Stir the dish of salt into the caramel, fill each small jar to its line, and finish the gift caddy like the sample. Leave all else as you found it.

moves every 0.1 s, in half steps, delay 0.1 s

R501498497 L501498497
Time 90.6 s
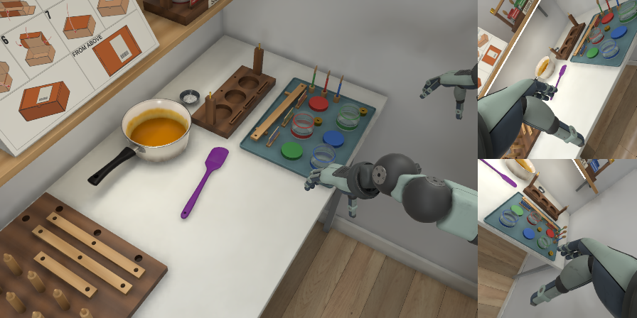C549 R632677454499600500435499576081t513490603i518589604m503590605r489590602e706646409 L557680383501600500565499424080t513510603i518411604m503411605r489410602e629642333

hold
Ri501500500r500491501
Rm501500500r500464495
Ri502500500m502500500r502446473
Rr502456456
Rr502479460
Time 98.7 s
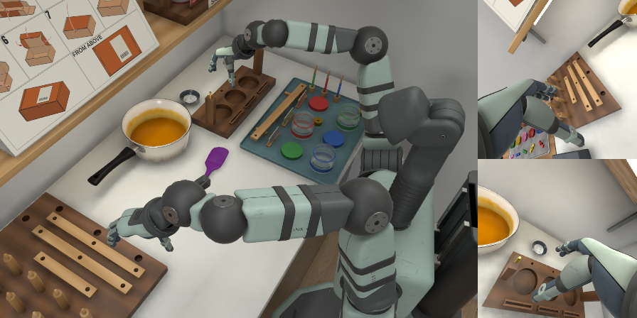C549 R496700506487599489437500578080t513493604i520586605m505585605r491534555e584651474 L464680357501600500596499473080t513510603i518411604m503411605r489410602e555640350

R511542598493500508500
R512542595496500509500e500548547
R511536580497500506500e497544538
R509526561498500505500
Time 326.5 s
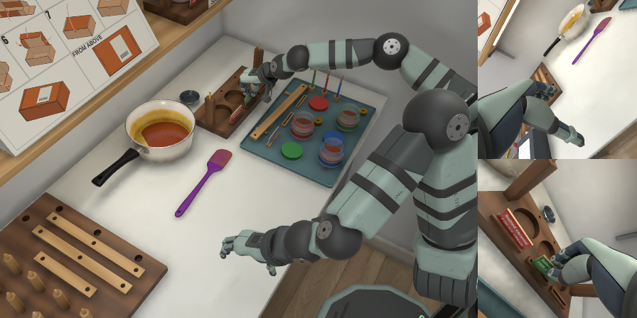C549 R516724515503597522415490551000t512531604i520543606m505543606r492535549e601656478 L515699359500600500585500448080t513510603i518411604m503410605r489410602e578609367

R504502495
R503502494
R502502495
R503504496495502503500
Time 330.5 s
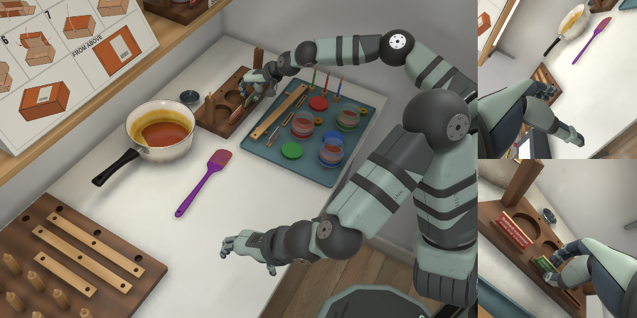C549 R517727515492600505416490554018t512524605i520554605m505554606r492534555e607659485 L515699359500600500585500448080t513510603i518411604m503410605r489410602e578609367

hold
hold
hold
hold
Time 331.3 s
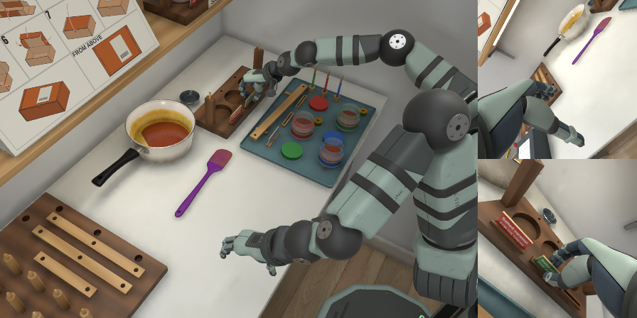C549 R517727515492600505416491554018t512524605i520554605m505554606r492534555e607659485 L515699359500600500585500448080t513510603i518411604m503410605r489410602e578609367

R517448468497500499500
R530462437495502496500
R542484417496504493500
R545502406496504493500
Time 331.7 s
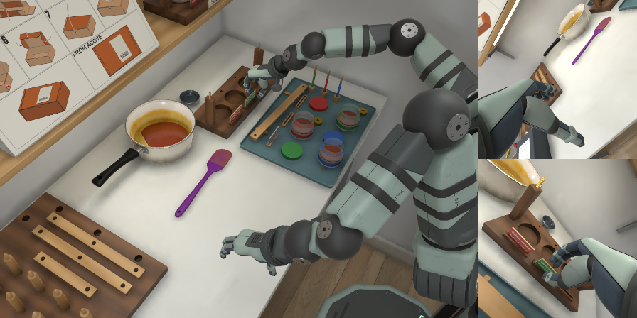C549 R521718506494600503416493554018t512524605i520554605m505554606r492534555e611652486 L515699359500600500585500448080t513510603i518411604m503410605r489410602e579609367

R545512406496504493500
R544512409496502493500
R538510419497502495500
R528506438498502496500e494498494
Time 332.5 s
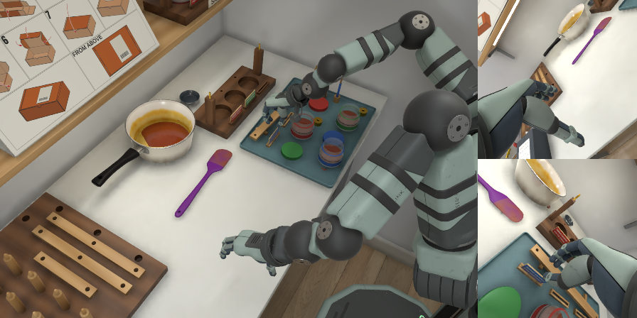C549 R534721481500600501418499557018t512524605i520554605m505554606r492534555e613646485 L515699359500600500585500448080t513510603i518411604m503410605r489410602e579609368

hold
R505528497499492498500
R507556496499484498500
R508560498
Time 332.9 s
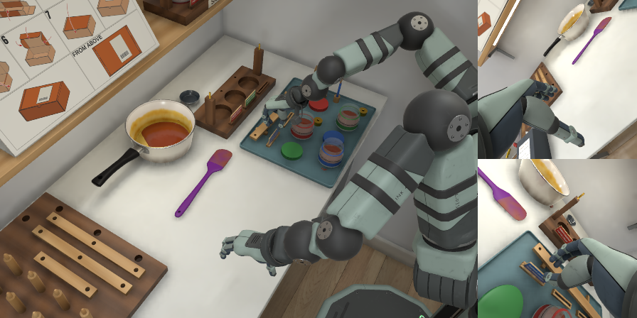C549 R534725480501600500416500554018t512524605i520554605m505554606r492534555e613647486 L515699358500600500585500448080t513510603i518411604m503410605r489410602e579609368

R504544500498496501500
R502522499
R501506497
hold
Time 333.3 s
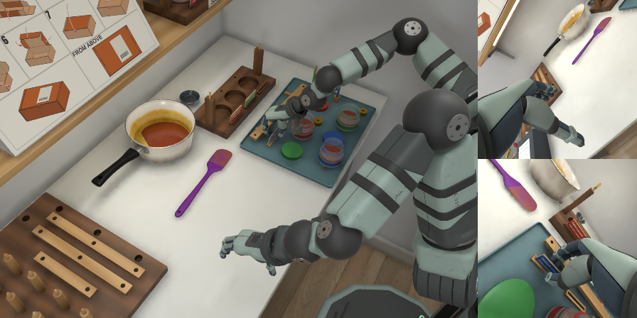C549 R534733480500600499414501551018t512524605i520554605m505554606r492534555e613652488 L515699359500600500585500448080t513510603i518411604m503410605r489410602e579609368

hold
hold
hold
hold
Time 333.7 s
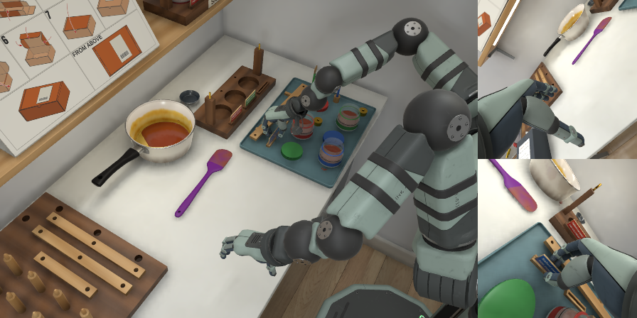C549 R534733480500600499414501551018t512524605i520554605m505554606r492534555e613652488 L515699359500600500585500448080t513510603i518411604m503410605r489410602e579609368

R502496499
hold
hold
hold
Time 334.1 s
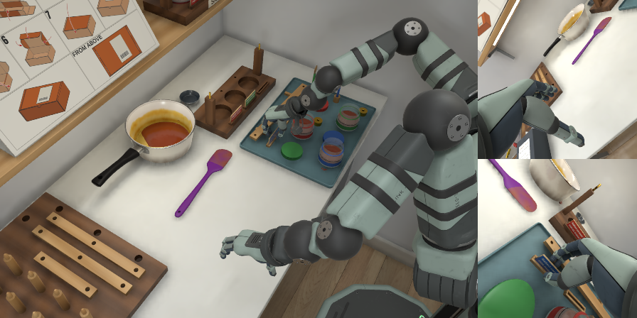C549 R534733480500600499414501551018t512524605i520554605m505554606r492534555e613652488 L515699359500600500585500448080t513510603i518411604m503410605r489410602e579609368

hold
Rt500503500i500498500m500496499
Rt500505500i500496500m500494499
Rt500505500i500496500m500494500
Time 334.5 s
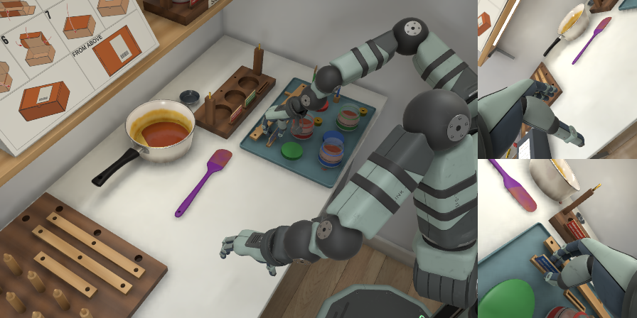C549 R534733480500600499414501551016t512525605i520554605m506553605r492534555e613652488 L515699359500600500585500448080t513510603i518411604m503410605r489410602e579609368

Rt500505500i500495500m500495500
Rt500505500i500495500m500495500
Rt500505500i500495500m500495500
Rt500505500i500495500m500495500
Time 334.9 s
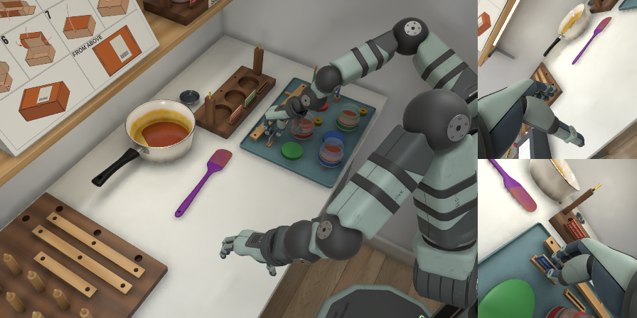C549 R534733480500600499414501551004t512531605i520548605m506546605r492534555e613652488 L515699359500600500585500448080t513510603i518411604m503410605r489410602e579609368

Rt500502500i500495500m500499500
Rt500504499i499499500m500498499
Rt501508497i499498499m499496498r500500498
Rm499496498
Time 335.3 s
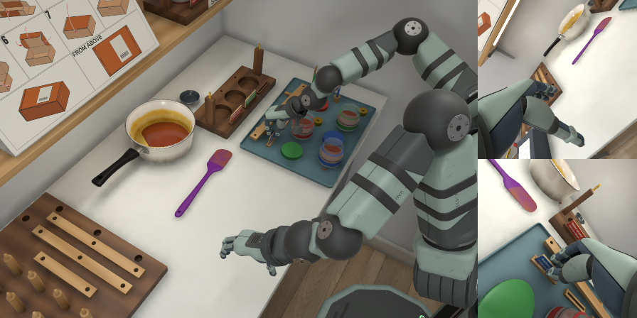C549 R534733480500600499414501551000t512532605i520545606m506545606r492534555e613652488 L515699359500600500585500448080t513510603i518411604m503410605r489410602e579609368

Rt501509497i499496498m499494497r500500497
R502494499
R502480499m500494498r500500498
R502460504r500500498
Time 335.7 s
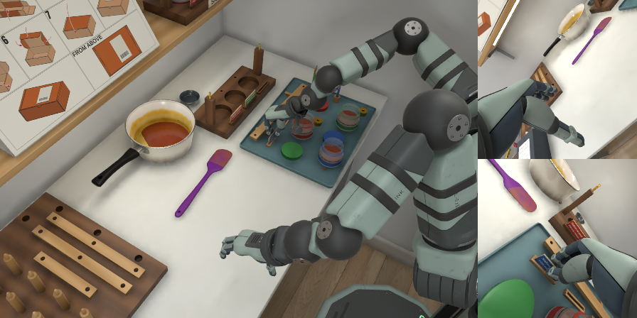C549 R534732480500600499414501551000t512533605i520545605m505544605r492534552e613652488 L515699359500600500585500448080t513510603i518411604m503410605r489410602e579609368

R500440513502500499500
R497430533504500498500r500500498
R495432559507500496500
R493438581509500495500e508486498
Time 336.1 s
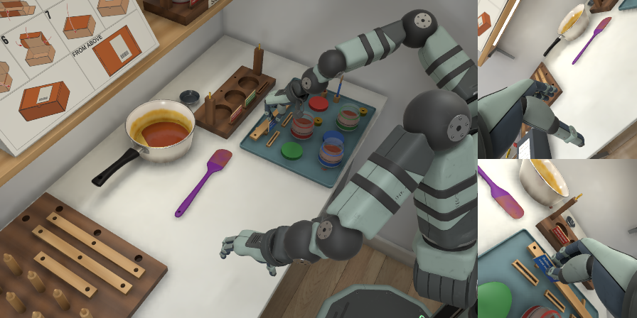C549 R534720486501600501414500551000t513533605i520545605m506544606r492534550e616646487 L515699359500600500585500448080t513510603i518411604m503410605r489410602e579609368

R490442589508500494500r500501499e500492496
R491452593509502495500
R491474598511502494500
R490498600511500494500
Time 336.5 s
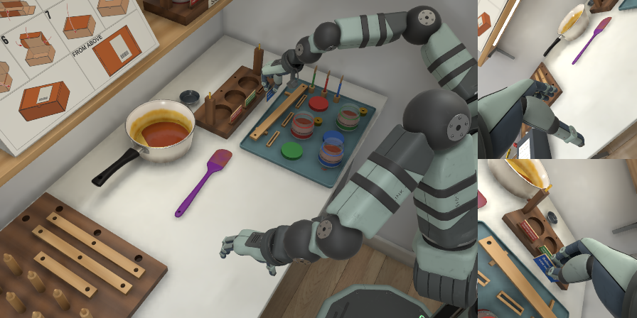C549 R532710503505600507414501551000t513533605i520545605m506544606r492535549e617643486 L515699359500600500585500448080t513510603i518411604m503410605r489410602e579609368

R490518600511500494500
R491534595511500494500
R492544579509500495500
R495544559508500498500
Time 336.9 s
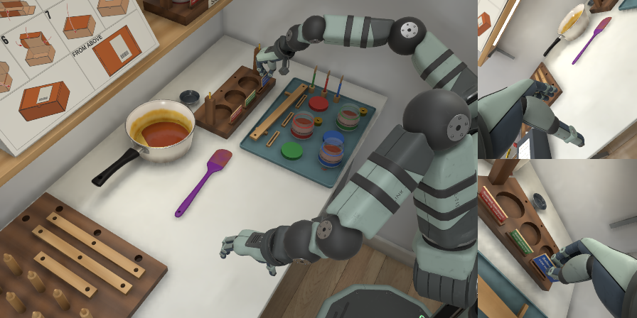C549 R529714527510598515414501551000t513533605i520545605m506544606r492535549e610649484 L515699359500600500585500448080t513510603i518411604m503410605r489410602e579609368

R500538530
R502528508
R504514498
Rt500509497i500497499m499495497r500501499
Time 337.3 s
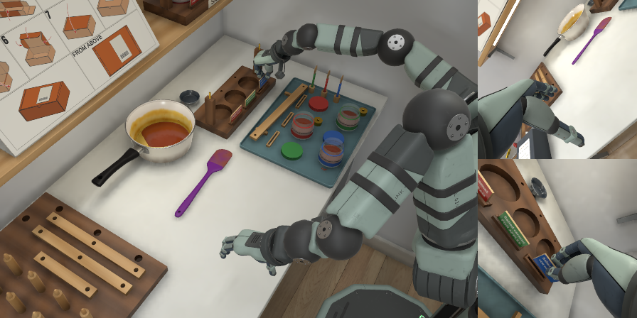C549 R528721533511598517414501551000t513533605i520545605m506544606r492535549e605657483 L515699359500600500585500448080t513510603i518411604m503410605r489410602e579609367

hold
hold
hold
hold
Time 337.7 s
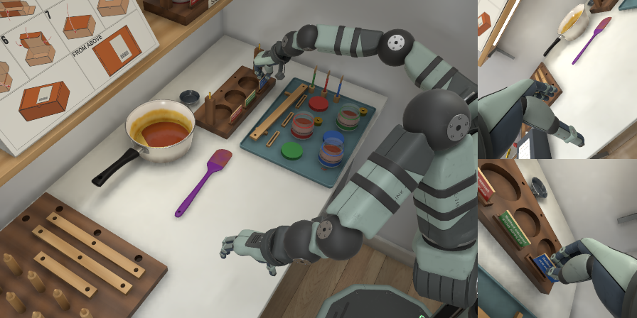C549 R528722533511598517414500552000t512533605i520545605m505543606r492536548e606657483 L515699359500600500585500448080t513510603i518411604m503410605r489410602e579609368

hold
R505498497
hold
hold
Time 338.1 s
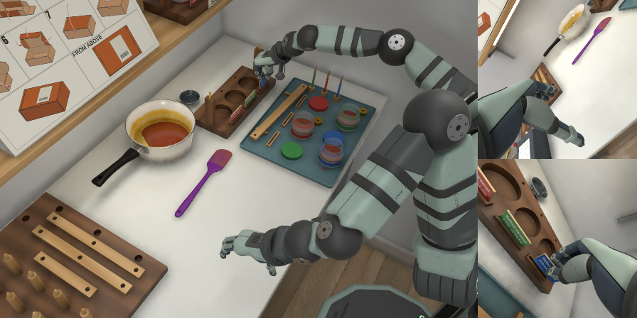C549 R528722533511598517414500552000t512533605i520545605m505543606r492536548e606657484 L515699359500600500585500448080t513510603i518411604m503410605r489410602e579609368

hold
R499500494504492503500
R499504489505486504500
R501504493505490504500
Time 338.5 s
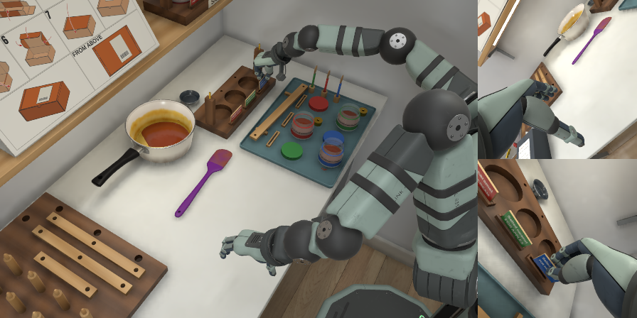C549 R528722532509598519412499548000t512533605i520545605m505543606r492536548e607657484 L515699359500600500585500448080t513510603i518411604m503410605r489410602e579609368

hold
R500500500500498500500
R500502500
R501502502
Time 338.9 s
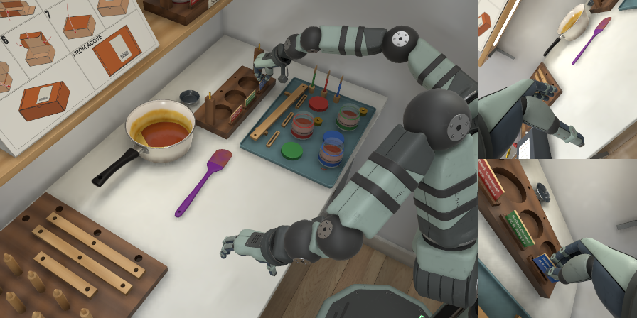C549 R528723532507598520411497545000t512533605i520545605m505543606r492536548e608657486 L515699359500600500585500448080t513510603i518411604m503410605r489410602e579609367

R501502502
R503504501
R502504499
R501502502
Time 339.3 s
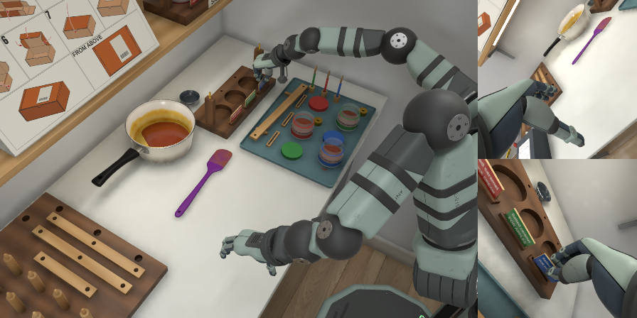C549 R527724533507598520411497545000t512533605i520545605m505543606r492536548e608658486 L515699359500600500585500448080t513510603i518411604m503410605r489410602e579609367

R500502500
R501502497
R502502495
R503502494
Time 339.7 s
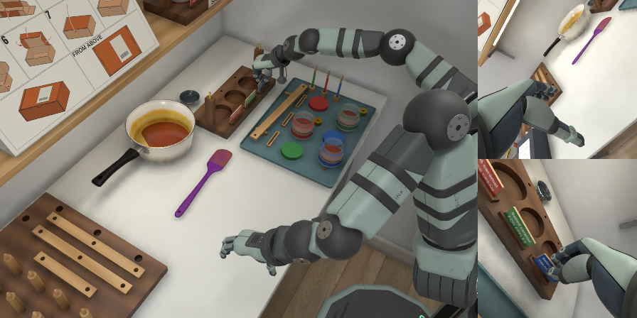C549 R527725533507598520411497545000t512533605i520545605m505544606r492536548e607658485 L515699359500600500585500448080t513510603i518411604m503410605r489410602e579609368

R503502494
R503502496496500505500
R504502498490500507500
R504502500489500508500
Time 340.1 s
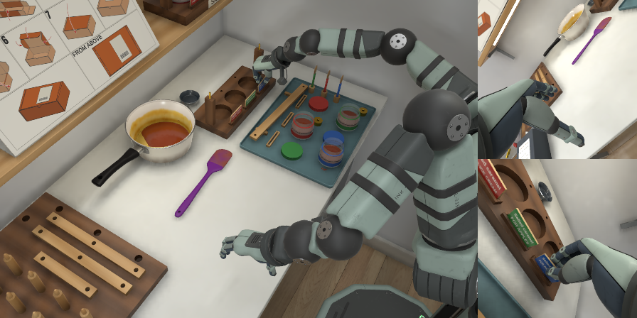C549 R527726532505598518411497545000t512533605i520545605m505544606r492536548e608659486 L515699359500600500585500448080t513510603i518411604m503410605r489410602e579609368

R505502502488500507500
R504502503488500507500
R505502502489500508500
R505502502489500508500
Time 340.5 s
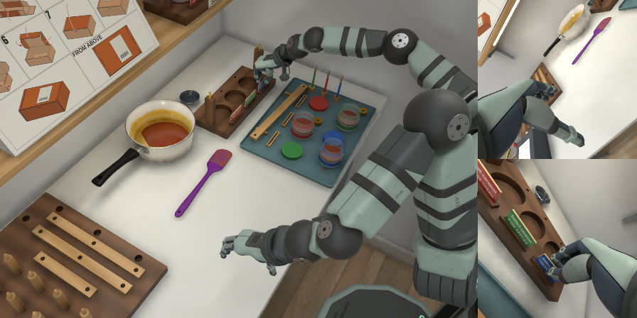C549 R527727533500600509411496546000t512533605i520545605m505544606r492536548e610660488 L515699359500600500585500448080t513510603i518411604m503410605r489410602e579609368

R505502502490500507500
R505500502493500504500
hold
R501498497
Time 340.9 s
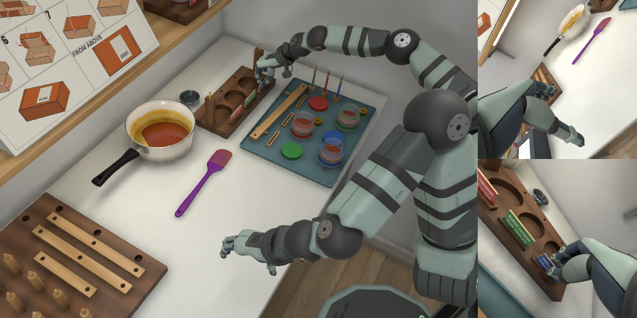C549 R528727533496600502411496546000t512533605i520545605m505544606r492536548e613662490 L515699359500600500585500448080t513510603i518411604m503410605r489410602e579609367

hold
hold
hold
Rt500508498
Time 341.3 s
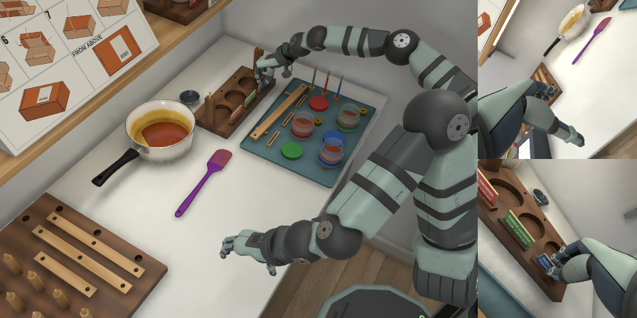C549 R528727533497600503411496546000t512533605i520545605m505544606r492536548e612662490 L515699359500600500585500448080t513510603i518411604m503410605r489410602e579609367

Rt500503499i500499500m500498499
Rt500500499i500501500m500501500
Rt500499500
Ri500501500m500501500
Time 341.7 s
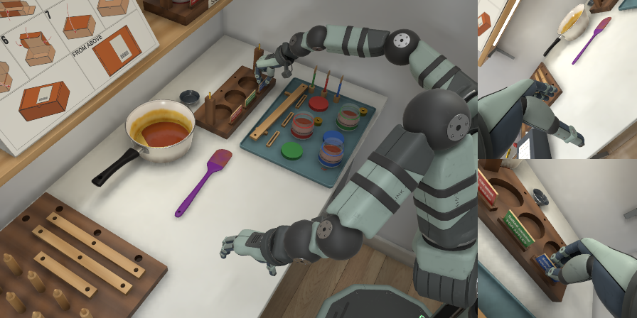C549 R528727533497600503411496546000t512532605i521546606m505544606r492536548e612662490 L515699359500600500585500448080t513510603i518411604m503410605r489410602e579609368

Rt500499500i500501500m500501500
Rt500498500i500502500m500502500
Rt500495500i500506500m500506500r500499501
Rt500493500i500508500m500509500r500499504
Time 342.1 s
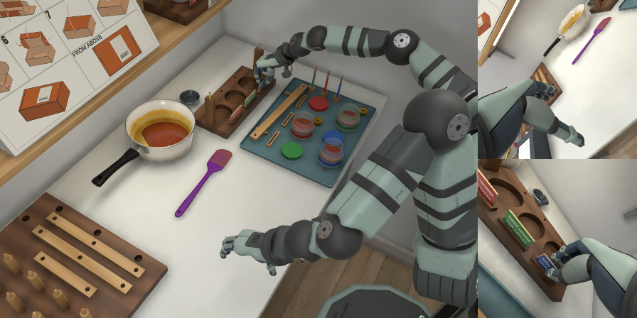C549 R528727533497600503411496546004t512530605i520547605m505546606r492536548e612662490 L515699359500600500585500448080t513510603i518411604m503410605r489410602e579609368

hold
Rr500499505
Rr500499504
hold
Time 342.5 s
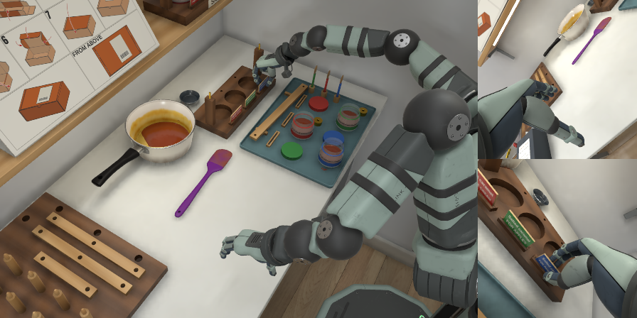C549 R528727533497600503411496546018t512524605i520554605m505554606r492535552e612662490 L515699359500600500585500448080t513510603i518411604m503410605r489410602e579609368

Rm500500499
Rr500500501
hold
hold
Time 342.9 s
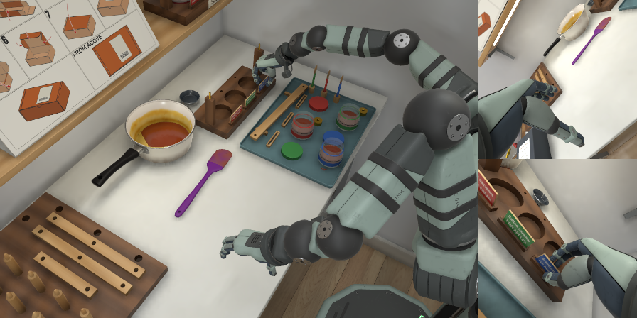C549 R528727533497600503411496546018t512524605i520555605m505554605r492534555e612662490 L515699359500600500585500448080t513510603i518411604m503410605r489410602e579609368

hold
hold
R503472496t500498500i499502500m500502500
R505446493500502500500t500495500i499506500m500506500
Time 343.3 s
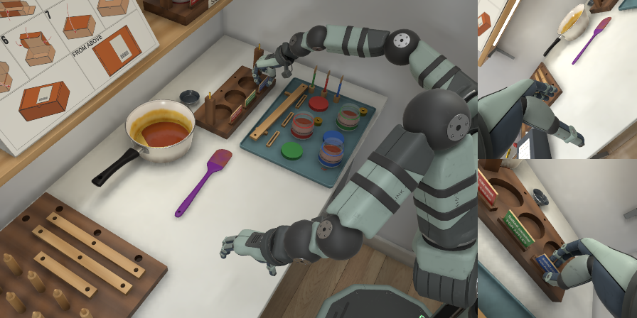C549 R528727533497600503411496546019t512524605i520555605m505555605r492534555e612662490 L515699359500600500585500448080t513510603i518411604m503410605r489410602e579609368

R526436477500504500500t500491500i500509500m500509500e538458512
R554448456500506500500t500489500i500511500m500511500
R572462444500508500500t500488500i500511500m500511500
R579478436499510498500t500488500i500511500m500511500
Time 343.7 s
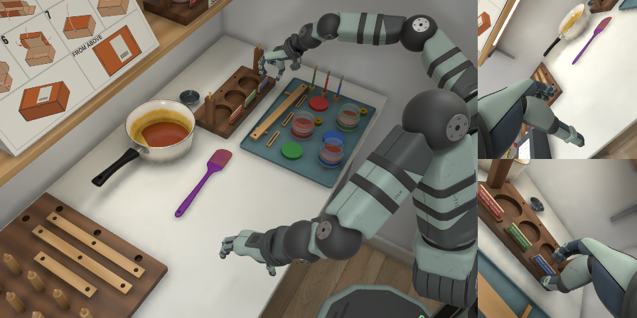C549 R535715527496600503413495549038t512514605i520565605m505565605r492534555e621653493 L515699359500600500585500448080t513510603i518411604m503410605r489410602e579609367

R581486430499510498500t501488500i500511500m500511500
R581488430499508498500t501488500i500511500m500512501
R581488430499508498500t500490500i500509500m500510501
R582488429498510496500m500506500e560492507
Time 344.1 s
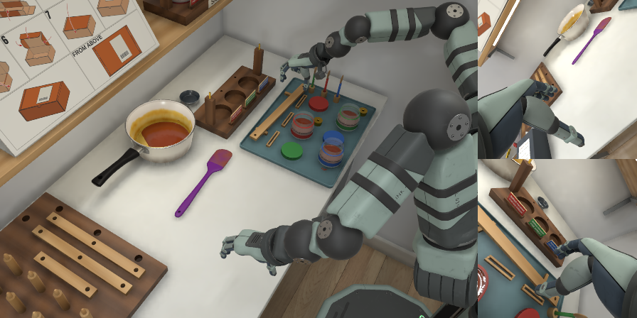C549 R550713516497600503416496554063t513501605i520577606m505577605r492534555e639646498 L515699359500600500585500448080t513510603i518411604m503410605r489410602e578609368

R582486429498510496500
R579488431499510498500i500501500
R577498428497512499500
R570514427496516497500
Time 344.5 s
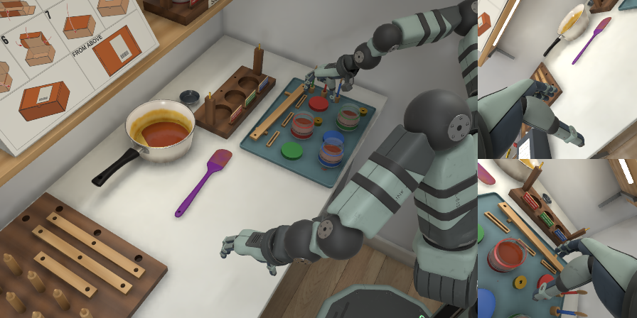C549 R569710499497600503421496561075t512495605i520583606m505583605r492534555e651644498 L515699359500600500585500448080t513510603i518411604m503410605r489410602e579609368

R550538428498522496500
R532560431498526496500e423464475
R517564443498526496500e407458465
R510552459497522499500e416470465
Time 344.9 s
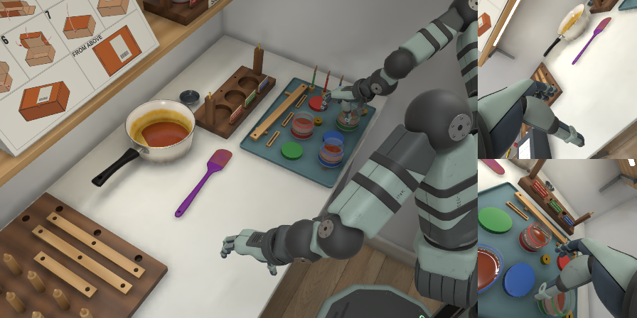C549 R579720485499600501432499573075t512495605i520583606m505583605r492534555e646639495 L515699359500600500585500448080t513510603i518411604m503410605r489410602e579609368

R507530476e450488479
hold
hold
hold
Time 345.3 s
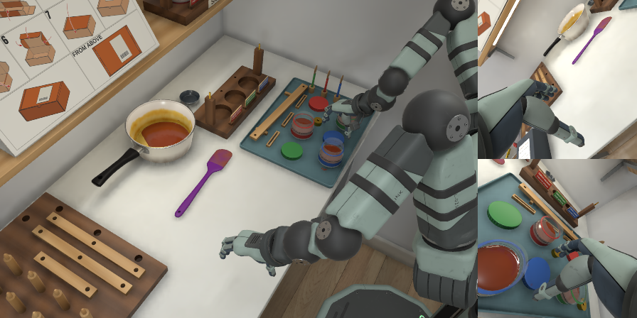C549 R580725481500600500437499578075t512495605i520583606m505583605r492534555e635635491 L515699359500600500585500448080t513510603i518411604m503410605r489410602e578609368

hold
hold
R499500498
R499500498
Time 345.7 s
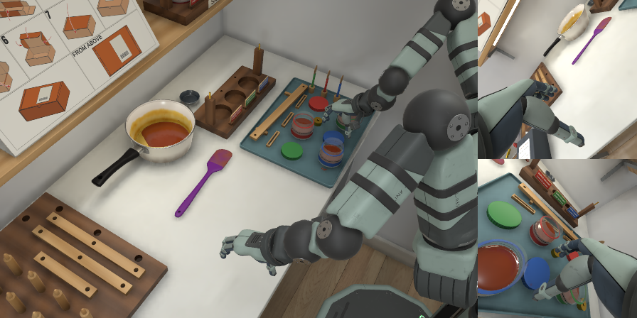C549 R580725481500600500437500578075t512495605i520583606m505583605r492534555e635635491 L515699359500600500585500448080t513510603i518411604m503410605r489410602e578609368

R500500500
hold
hold
hold
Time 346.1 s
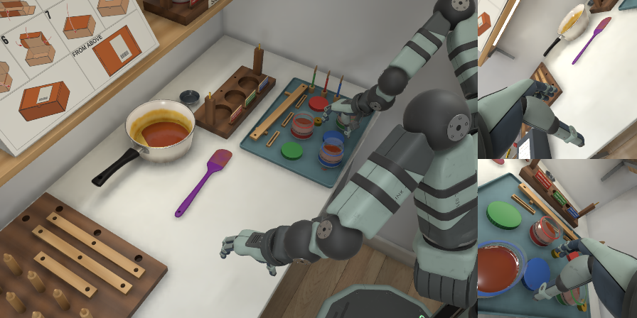C549 R580725481499600500437500578075t512495605i520583606m505583605r492534555e635635491 L515699359500600500585500448080t513510603i518411604m503410605r489410602e578609368

R504530498501502497500
R506558499
R504560500
R500542500
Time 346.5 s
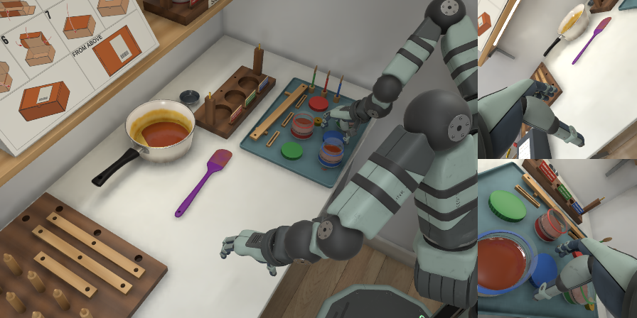C549 R581732481501600500438500579075t512495605i520583606m505583605r492534555e631638491 L515699359500600500585500448080t513510603i518411604m503410605r489410602e578609368

R502520499
hold
hold
hold
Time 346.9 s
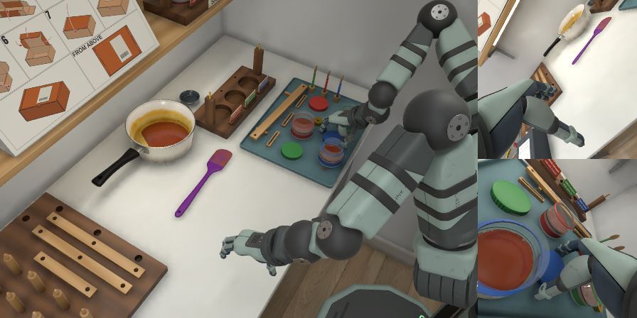C549 R580737481501600500438500579075t512495605i520583606m505583605r492534555e628642492 L515699359500600500585500448080t513510603i518411604m503410605r489410602e578609368

hold
hold
hold
hold
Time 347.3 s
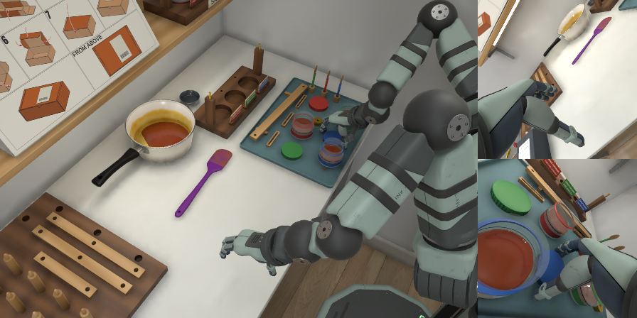C549 R580737481501600500438500579075t512495605i520583606m505583605r492534555e628642492 L515699359500600500585500448080t513510603i518411604m503410605r489410602e578609368

hold
hold
hold
hold
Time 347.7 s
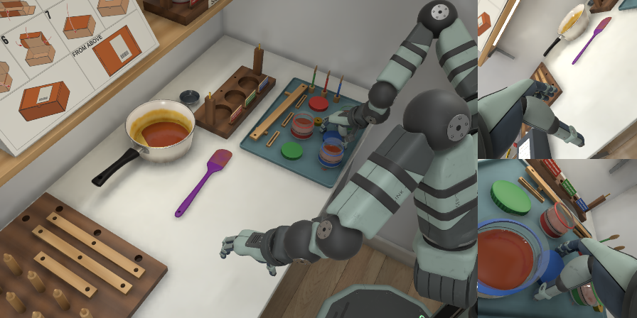C549 R580737481501600500438500579075t512495605i520583606m505583605r492534555e628642492 L515699359500600500585500448080t513510603i518411604m503410605r489410602e578609368

Rm500501500
hold
hold
hold
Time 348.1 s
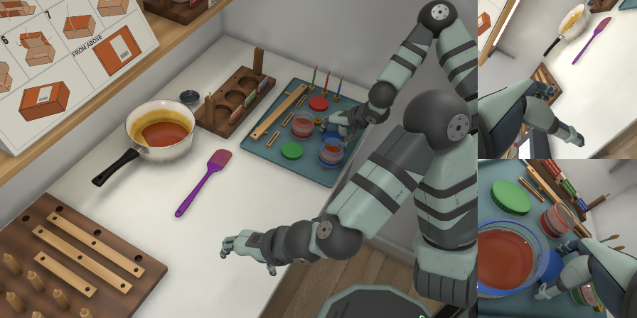C549 R580737481501600500438500579075t512495605i520583606m505583605r492534555e628642492 L515699359500600500585500448080t513510603i518411604m503410605r489410602e578609368

hold
hold
hold
hold
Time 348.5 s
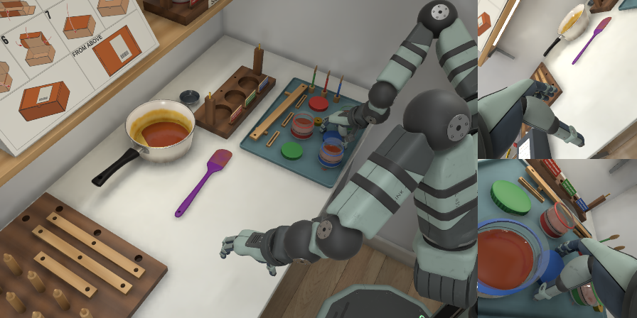C549 R580737481501600500438500579076t512495605i520583606m505583605r492534555e628642492 L515699359500600500585500448080t513510603i518411604m503410605r489410602e578609368

hold
Rm499500500
hold
hold
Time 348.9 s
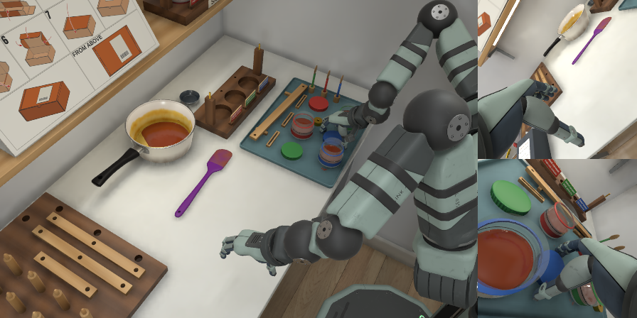C549 R580737481501600500438500579076t512495605i520583606m505583605r492534555e628642492 L515699359500600500585500448080t513510603i518411604m503410605r489410602e578609368

hold
hold
Lr500503501
Rm501500501 Li501500500m501500500r500520500
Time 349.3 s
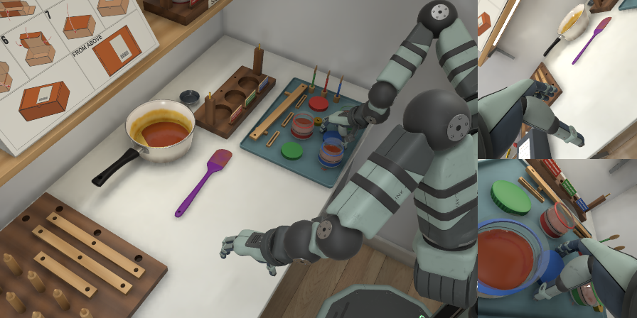C549 R580737481501600500438500579076t512495605i520583606m505583605r492534555e628642492 L515699359500600500585500448080t513510603i518411604m503410605r489410602e578609368

Li502500500r501549484
Rm501499500 Lm502500500r502551462
Lr502534457
hold
